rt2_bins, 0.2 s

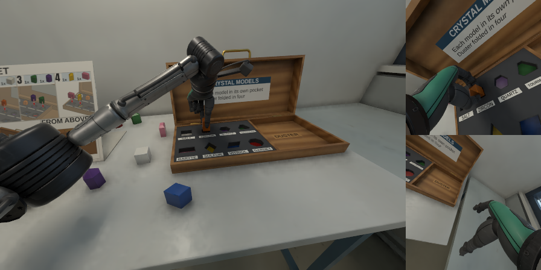R 520 -418 189, 1 0 -100, 100 1 1, 96, tips 15 -12 123, 23 106 124, 6 106 125, -10 40 66, -21 39 60. L 720 49 65, 0 1 -100, -97 -24 0, 19, tips 15 -29 124, 23 -62 126, 6 -63 125, -10 -43 56, -22 -42 51. Base. Head 6 5. Camera 294 10 266, 85 10 -51, 9 -99 -5

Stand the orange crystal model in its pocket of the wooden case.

0 128 128 128 128 128 128 0 128 128 128 128 128 128 128 128 128 128 128 128 128 128 128 128 128 125 128 128 128 244 128 128 128 128 128 128 128 128 128 128 128 128 128 128 128 128 128 128 128 128
